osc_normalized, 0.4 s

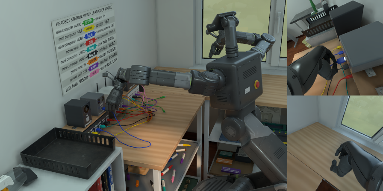R 397 -336 267, 35 21 -91, 52 -85 0, 6, tips 18 32 107, 18 63 107, 7 44 74, -10 40 66, -21 39 59. L 558 437 117, 29 7 -95, 44 -90 7, 0, tips 15 -40 107, 19 -53 109, 7 -45 63, -10 -43 56, -22 -42 51. Base. Camera -786 1531 907, 64 -66 -38, -73 -68 -6

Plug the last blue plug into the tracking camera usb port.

[-0.002, -0.001, 0.000, 0.000, 0.000, 0.000, 0.87, 0.000, 0.000, 0.000, 0.000, 0.000, 0.000, 0.000, 0.000, 0.000, 0.000, 0.000, 0.000, 0.000, 0.000, 0.000, 0.010, 0.007, 0.046, 0.021, -0.028, 0.000, 0.99, 0.003, -0.009, -0.013, 0.000, 0.000, 0.000, 0.000, 0.000, 0.000, 0.000, 0.000, 0.000, 0.000, 0.000, 0.000, 0.000, 0.000, 0.000]
